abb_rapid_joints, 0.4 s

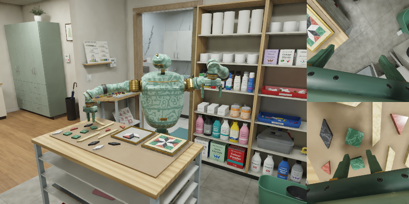R joints 114 120 -106 110 119 -113 57, 219 -601 972, 0 0 -100, 49 87 0, 40. L joints 126 48 -94 89 162 -137 96, 481 285 1218, 0 1 -100, 0 100 1, 110. Torso joints 340. Base. Camera 1879 -227 1555, -96 8 -26, 8 100 0
T_ROB_R: MoveAbsJ [114.3,120.1,-105.7,109.6,119.0,-113.1,57.2], vmax, fine, tool0;
T_ROB_R: g_MoveTo 40.0;
T_ROB_L: MoveAbsJ [126.2,47.6,-94.4,89.1,161.8,-137.4,95.7], vmax, fine, tool0;
T_ROB_L: g_MoveTo 110.0;
Set_torso [339.6];
Set_base [0.0,0.0,0.0];

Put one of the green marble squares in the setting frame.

T_ROB_R: MoveAbsJ [114.2,120.1,-105.6,109.8,119.0,-113.2,57.4], vmax, fine, tool0;
T_ROB_L: MoveAbsJ [126.2,47.8,-94.4,89.2,161.8,-137.4,95.7], vmax, fine, tool0;
Set_base [-36.9,-55.1,1.4];
